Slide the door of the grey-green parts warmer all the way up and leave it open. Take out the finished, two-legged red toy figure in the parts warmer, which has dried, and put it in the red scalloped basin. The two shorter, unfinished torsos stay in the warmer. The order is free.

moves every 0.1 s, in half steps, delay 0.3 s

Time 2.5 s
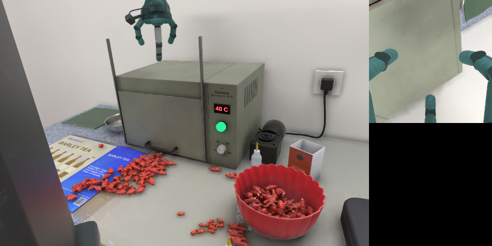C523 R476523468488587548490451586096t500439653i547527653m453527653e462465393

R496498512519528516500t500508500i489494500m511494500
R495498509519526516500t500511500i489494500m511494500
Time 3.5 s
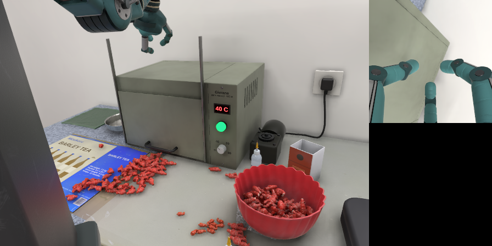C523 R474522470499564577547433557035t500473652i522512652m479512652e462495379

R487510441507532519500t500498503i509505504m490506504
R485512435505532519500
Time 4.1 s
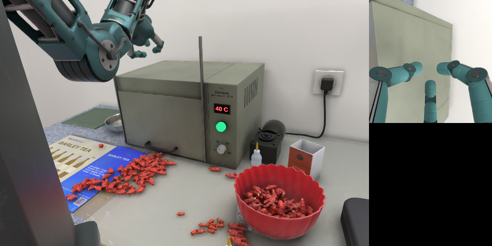C523 R470525453514558580575441530027t500477652i518511652m481511652e457515362

R481522419503530518500
R482522427502528516500
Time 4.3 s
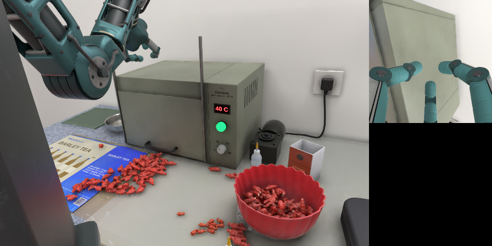C523 R468526445519558579581446520030t500477653i520511652m480512652e454520354

R486520437501522514500
R489514455500516511500
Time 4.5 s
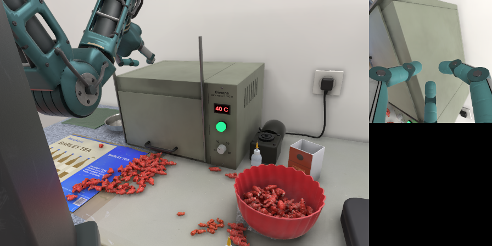C523 R466529437524558578587451510030t500476653i520512652m480512652e451525346

R493510471500512506500
R497506486
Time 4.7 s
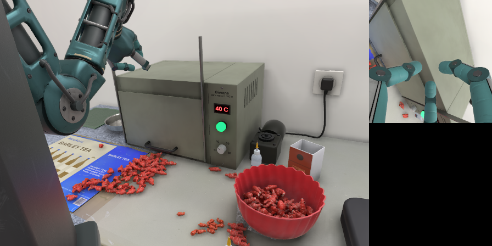C523 R465531429528559576590456501030t500476653i520512652m480512652e447529338

hold
hold
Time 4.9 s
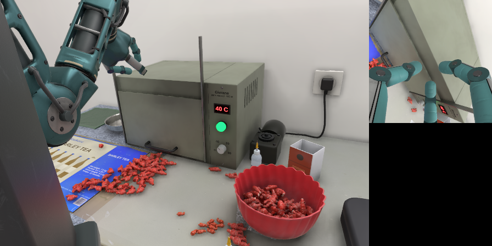C523 R464532425530560574591460496030t500476653i520512652m480512652e445530333

hold
R500502500
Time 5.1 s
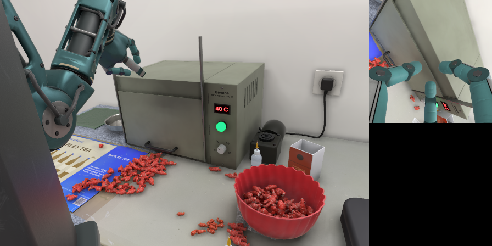C523 R463533424531560574591460495030t500476653i520512652m480512652e444531331

R500508500e500510500
R500518500e501520502
R500528500e501530502
R500536500e500538500
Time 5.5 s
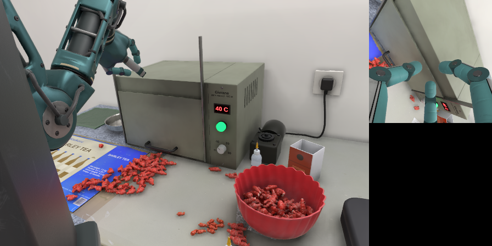C523 R464533424531560574591460495030t500476653i520512652m480512652e444531331

R500546500e499544498
R500554500e498546494
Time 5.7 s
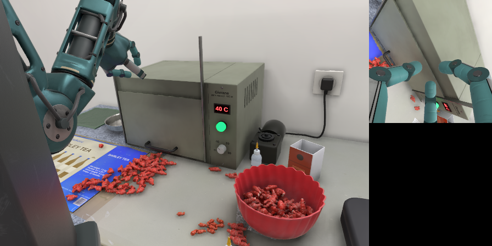C523 R464535424531560574591460495030t500476653i520512652m480512652e444533331

R500552500e498544494
R500546500e499542498
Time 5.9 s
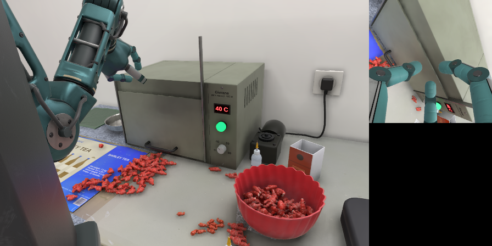C523 R464539424531560574591460495030t500476653i520512652m480512652e444537331

R500542500e500542500
R500542500e500542500
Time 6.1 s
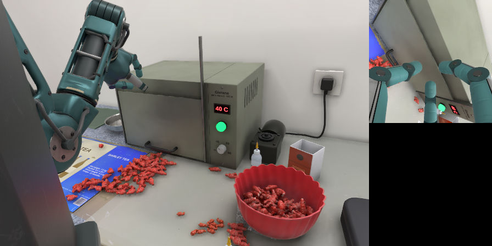C523 R464544424531560574591460495030t500476653i520512652m480512652e444542330

R500540500e500542500
R500542500e500542500
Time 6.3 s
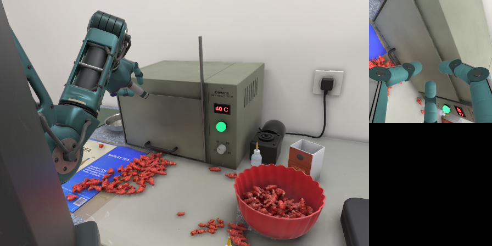C523 R464549424531560574591460495030t500476653i520512652m480512652e444546330

R500540500e501542502
R500542500e500542500
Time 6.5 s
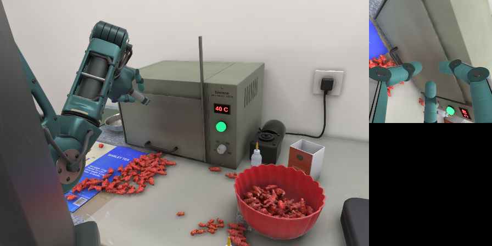C523 R464554424531560574591460495030t500476653i520512652m480512652e444551330

R500540500e500542500
R500542500e500542500
